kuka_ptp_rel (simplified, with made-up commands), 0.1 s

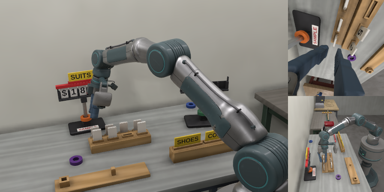R joints -10 54 55 14 66 -70, 762 181 134, 7 24 -97, -96 26 -1, 24. Torso joints 124. Base. Camera -397 604 747, 79 -46 -40, -52 -86 -4

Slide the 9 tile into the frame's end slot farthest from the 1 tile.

PTP_REL {A1 -0.06, A2 0.18, A3 0.22, A4 0.04, A5 -0.40, A6 -0.05}
